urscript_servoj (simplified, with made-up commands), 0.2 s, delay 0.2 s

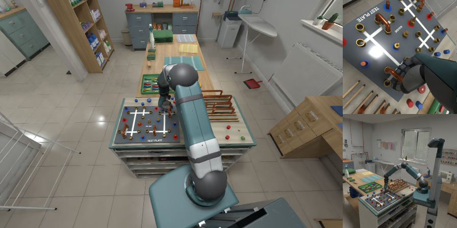R joints 3 47 86 47 -75, 593 -59 83, -19 -57 -80, 25 76 -60, 25, tips 15 27 124, 24 67 125, 6 67 125. Torso joints 727. Base. Head -21 51. Camera 11 146 792, 58 -22 -78, -35 -94 0
servoj([0.0565, 0.8279, 1.4937, 0.8243, -1.3100])
rq_move(189)
set_thumb([0.015, 0.027, 0.124])
set_index([0.024, 0.067, 0.125])
set_middle([0.006, 0.067, 0.125])
set_torso([0.727])
set_base([0.000, 0.000, 0.0000])
set_head([-0.3603, 0.8962])

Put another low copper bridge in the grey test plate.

servoj([0.0518, 0.8288, 1.4894, 0.8276, -1.3055])
rq_move(190)
set_index([0.024, 0.066, 0.125])
set_base([0.000, 0.000, -0.0004])
